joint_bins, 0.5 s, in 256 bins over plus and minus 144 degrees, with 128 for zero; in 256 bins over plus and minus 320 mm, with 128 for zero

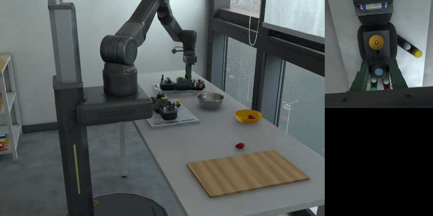R joints -49 68 55 0 56 57, 535 453 93, -1 0 -100, 13 99 0, 36. Torso joints 525. Base. Camera -165 -1411 637, 26 90 -35, 96 -28 0

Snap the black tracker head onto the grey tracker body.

128 130 128 128 126 128 0 128 128 128 128
